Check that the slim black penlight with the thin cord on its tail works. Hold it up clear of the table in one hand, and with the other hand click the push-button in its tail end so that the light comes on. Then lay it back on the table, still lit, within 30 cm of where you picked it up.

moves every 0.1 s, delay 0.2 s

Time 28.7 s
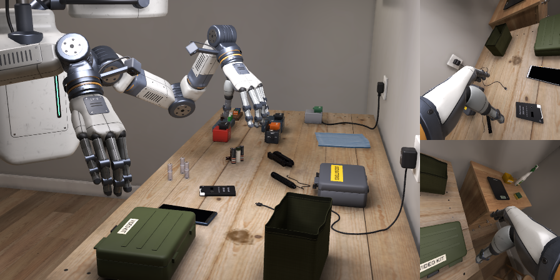C515 R459570454500600500553500415096t515488623i521606624m504606625r487607622l472604602e378532465 L519570562500600499447501585096t515512623i521394624m504394625r487393622l472396602e478570618

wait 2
Li501500500r500511501l500502501
Li502500500m501500500r500542494l502524507
Lm502500500r502564467l506554496
Li502500500r503553448l507562468
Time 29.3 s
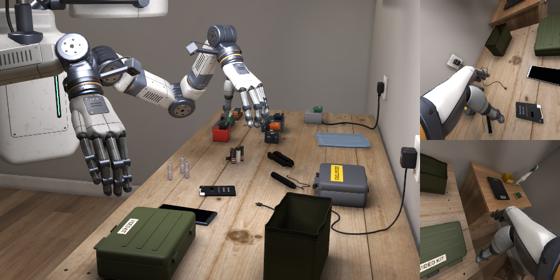C515 R459570454500600500553500415096t515488623i521606624m504606625r487607622l472604602e378532465 L519570562500600499447501585096t515512623i521394624m504394625r487395622l472396602e478570618

L500500500r502525452l504540454
Ll502513464
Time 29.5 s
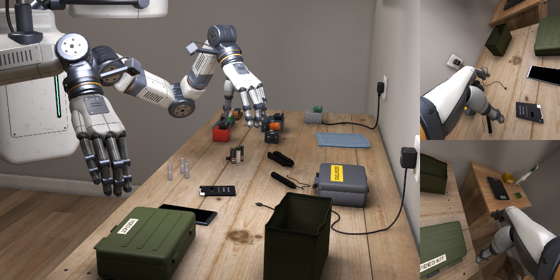C515 R459570454500600500553500415096t515488623i521606624m504606625r487607622l472604602e378532465 L519570562500600499447501585096t515512623i523395624m505394625r488435615l474421609e478570618

hold
Lt500499500i500501500m500501500r500500497l501499494
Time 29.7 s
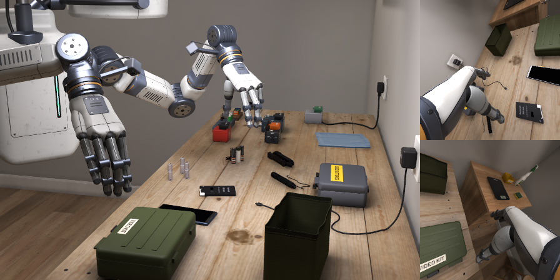C515 R459570454500600500553500415096t515488623i521606624m504606625r487607622l472604602e378532465 L519570562501600499447501585096t515512623i524395624m506394625r490460575l478462578e478570618

L501500501500499500500t500488501i500515501m500512500
L502501502500497500500
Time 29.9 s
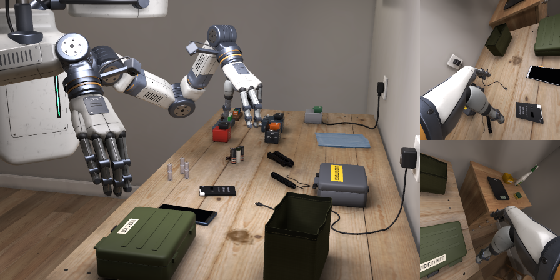C515 R459570454500600500553500415096t515488623i521606624m504606625r487607622l472604602e378532465 L519570562501600499447501585096t515512623i524395624m506394625r490460567l478461564e478570618

L504501503500493500500t500485501i500513500m500512500
L506502505500489500500t500493500i500504500m500511500
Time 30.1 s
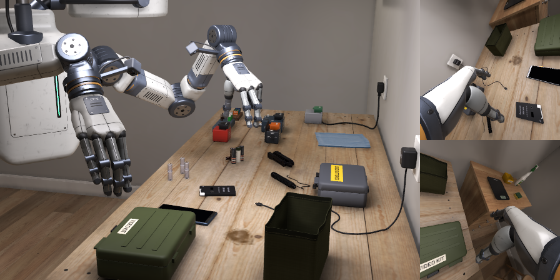C515 R459570454500600500553500415096t515488623i521606624m504606625r487607622l472604602e378532465 L519570562501600499447501585096t515509624i524399625m506396625r490460566l479461561e478570618

L508503507500485500500t500493500i500504500m500505500
L510503509500483500500m500505500
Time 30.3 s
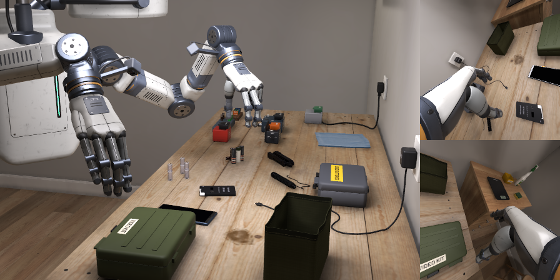C515 R459570454500600500553500415096t515488623i521606624m504606625r487607622l472604602e378532465 L520570563500600499443501582077t515500624i524410625m506406625r490460566l479460560e478571618

L511503510500481500500t500495500i500503500m501500500l500500499
L511503509501481500500t500490500i500505500m500504500r500500498l500500498
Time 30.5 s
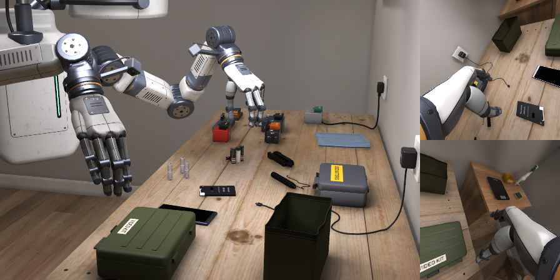C515 R459570454500600500553500415096t515488623i521606624m504606625r487607622l472604602e378532465 L521571564500600499434501575069t515496624i524411625m506412625r490460566l479460560e477571618

L511503509501481500500t500499500i500501500m500501500r500500501l500500499
L511503509500481500500t500502500i500499500m500501500r500500501
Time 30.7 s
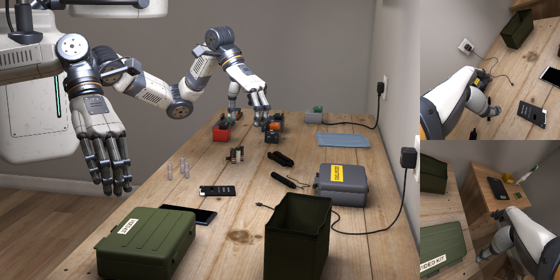C515 R459570454500600500553500415096t515488623i521606624m504606625r487607622l472604602e378532465 L524571566500600499424501565065t515493624i524413625m506412625r490460566l479460560e476572618

L511503509500482500500
L511503510501481500500
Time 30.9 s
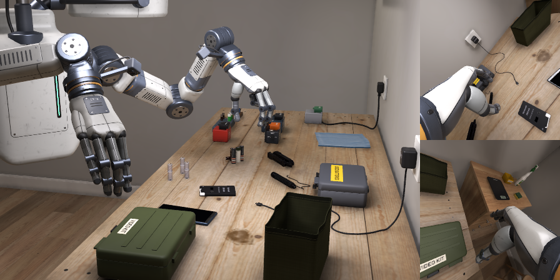C515 R459570454500600500553500415096t515488623i521606624m504606625r487607622l472604602e378532465 L526572568500600500415500553058t515488624i524416625m506414625r490460565l478460559e476571619

L511503510501481500500
L511504509500482500500
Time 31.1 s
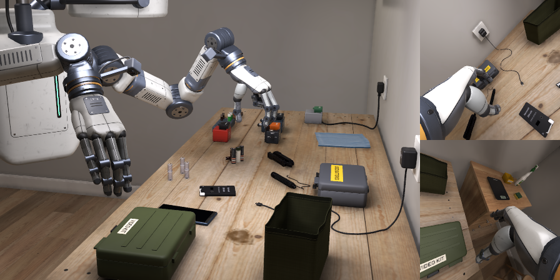C515 R459570454500600500553500415096t515488623i521606624m504606625r487607622l472604602e378532465 L529573570500600499409500541063t515492624i524414625m506414625r490460566l478460559e476571619

L511505509500482500500
L511506510500481500500
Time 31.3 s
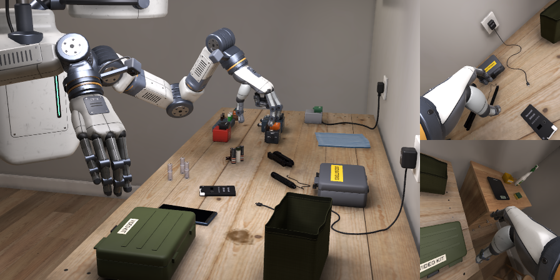C515 R459570454500600500553500415096t515488623i521606624m504606625r487607622l472604602e378532465 L531573572500600500404500527064t515492624i524414625m506414625r490460566l478460559e477571619

L511509510501481500500e501495502
L512512510501481500500e501495502
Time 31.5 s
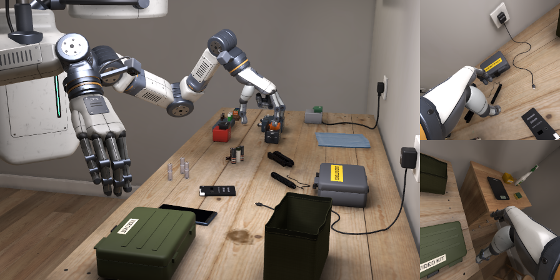C515 R459570454500600500553500415096t515488623i521606624m504606625r487607622l472604602e378532465 L534574574500600499401500513064t515492624i524414625m506414625r490460566l478460559e477570619

L513513510500481499500e501497501
L513515511500481499500
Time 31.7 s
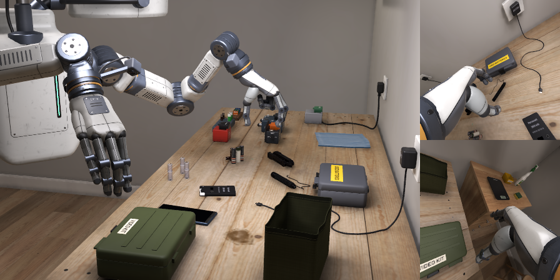C515 R459570454500600500553500415096t515488623i521606624m504606625r487607622l472604602e378532465 L536576577499600500400499499064t515492624i524414625m506414625r490460566l478460559e478569619

L511515510501483500500
L510513509501485500500
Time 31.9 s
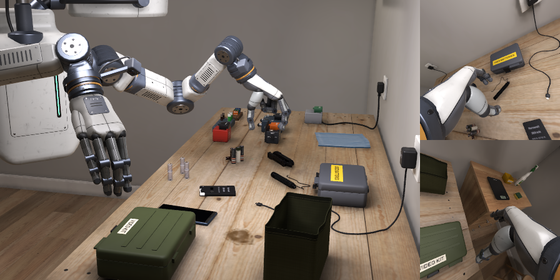C515 R459570454500600500553500415096t515488623i521606624m504606625r487607622l472604602e378532465 L539579579500600499401500484064t515492624i524414625m506414625r490460566l478460559e478568619

L508509506500489500500
L505506504500492500500
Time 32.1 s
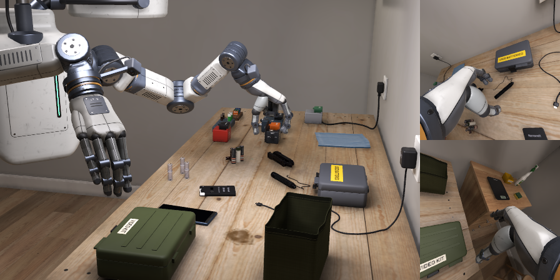C515 R459570454500600500553500415096t515488623i521606624m504606625r487607622l472604602e378532465 L542583581500600500404500471064t515492624i524414625m506414625r490460566l478460559e478568619

L502503502500496500500
hold
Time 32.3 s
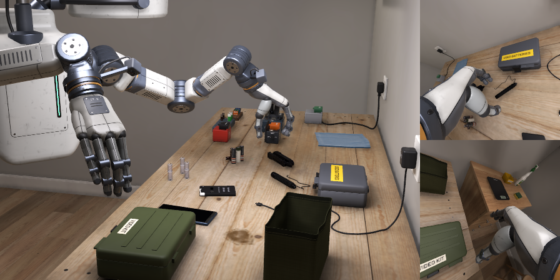C515 R459570454500600500553500415096t515488623i521606624m504606625r487607622l472604602e378532465 L544585583500600500408500462064t515492624i524414625m506414625r490460566l478460559e479568618

hold
L500501500t500498500i500501500m500501500
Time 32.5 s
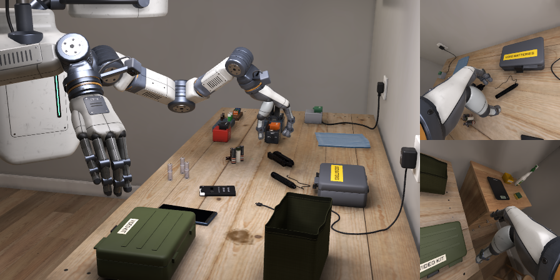C515 R459570454500600500553500415096t515488623i521606624m504606625r487607622l472604602e378532465 L544586583500600500409500459064t515492624i524414625m506414625r490460566l478460559e479568618

L502505500t500488500i500512500m500512500
L505510500
L509518500500499500500t500494500i500507500m500507500
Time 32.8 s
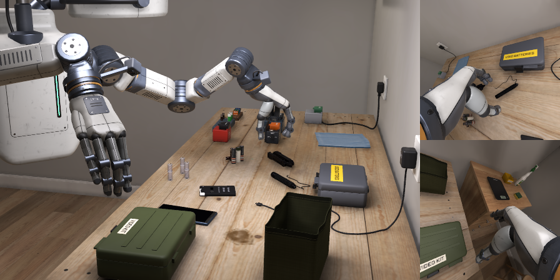C515 R459570454500600500553500415096t515488623i521606624m504606625r487607622l472604602e378532465 L544586583500600500409500459063t515492624i524414625m506414625r490460566l478460559e479568618

L512527499t500493499i500503499m500503499r500500499
L515534499500499499500t500498500i500502500m500502500r501500500
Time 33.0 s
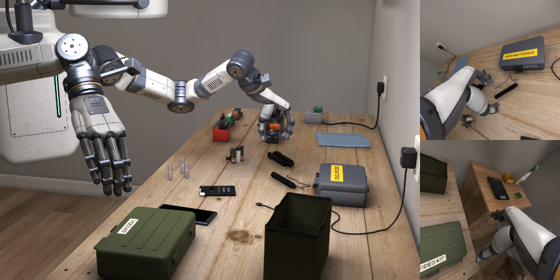C515 R459570454500600500553500415096t515488623i521606624m504606625r487607622l472604602e378532465 L545588583499600500409499459047t515484624i524422626m506422626r490460566l478460559e479568618

L516537499t500494499i500505499m500505499r500500499e500502499
L513536500t501485497i499510499m500510498r500500497l501500498
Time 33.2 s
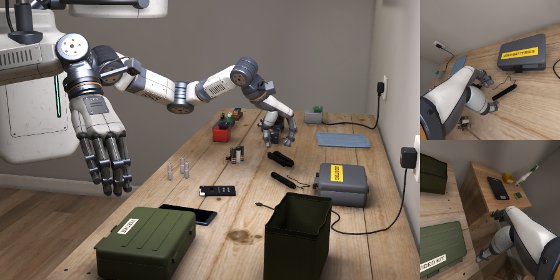C515 R459570454500600500553500415096t515488623i521606624m504606625r487607622l472604602e378532465 L548594583499600500409499458043t515482624i524424625m506424625r490460566l478460559e479569618

L510534500t500496500i500502500m500502500r499500500l500501500
L506528499500500499500t500504501i500498501m500498501r500500501
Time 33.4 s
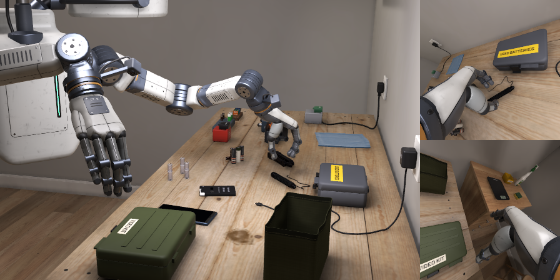C515 R459570454500600500553500415096t515488623i521606624m504606625r487607622l472604602e378532465 L552602583500600500410500457038t515479624i524426625m506426625r490460566l478460559e479570617

L502523500
L501515500
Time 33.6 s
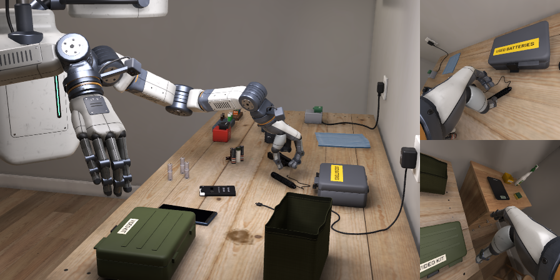C515 R459570454500600500553500415096t515488623i521606624m504606625r487607622l472604602e378532465 L554609583500600500410500457023t516470622i523432624m506432624r490460564l479461558e479571616

L500509500i500499500m500499500
L500503500
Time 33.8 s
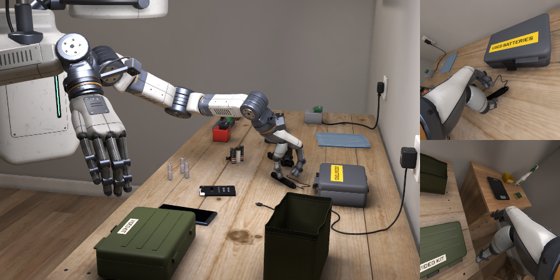C515 R459570454500600500553500415096t515488623i521606624m504606625r487607622l472604602e378532465 L554614583500600500410500457034t515477624i524428625m506428625r490460566l478461559e478572616

hold
hold
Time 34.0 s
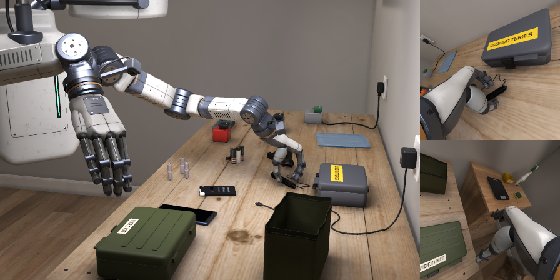C515 R459570454500600500553500415096t515488623i521606624m504606625r487607622l472604602e378532465 L555617583500600500410500457037t515479624i524427626m506427625r490460566l478461559e478573616

L500502500
L500504500
L500505500
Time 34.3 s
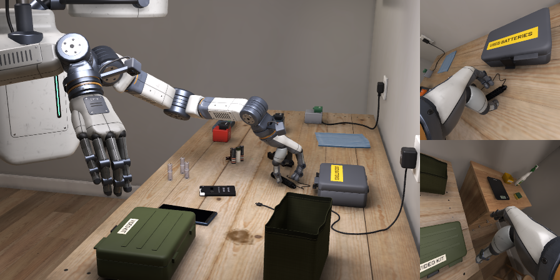C515 R459570454500600500553500415096t515488623i521606624m504606625r487607622l472604602e378532465 L555617583500600500410500457037t515479624i524427625m506427625r490460566l478461559e478573616

L500505500
L500505500
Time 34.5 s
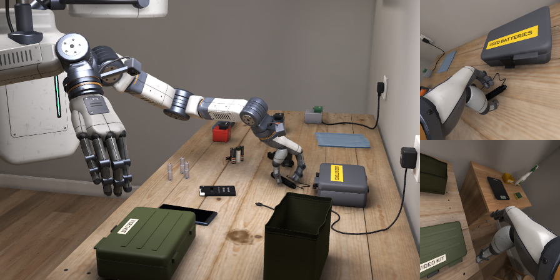C515 R459570454500600500553500415096t515488623i521606624m504606625r487607622l472604602e378532465 L555618583500600500410500457037t515479624i524427625m506427625r490460566l478461559e478573616

L500506500
L500507500
